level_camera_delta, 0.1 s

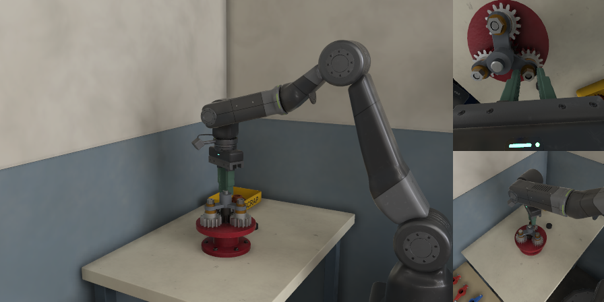R -4 392 1289, 0 100 0, -56 0 83, 26. Base. Camera 1347, 0 21 98, 100 1 0

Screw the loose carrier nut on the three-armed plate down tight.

R500500500500447500500
